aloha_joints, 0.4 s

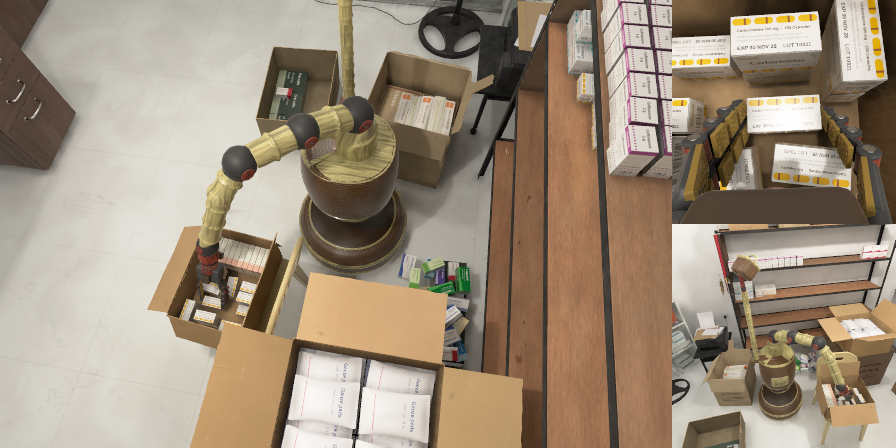R joints 135 69 4 79 -102 -20 65, -453 -611 485, -4 -50 -87, -100 7 0, 81. Torso joints 36. Base. Camera 212 -1007 2323, -12 39 -91, 98 18 -5
[2.357, 1.200, 0.075, 1.377, -1.780, -0.342, 1.143, 0.62, 0.036, 0.000, 0.000, 0.000]

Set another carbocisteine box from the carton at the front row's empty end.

[2.356, 1.199, 0.072, 1.380, -1.788, -0.342, 1.152, 0.58, 0.036, 0.000, 0.000, 0.000]
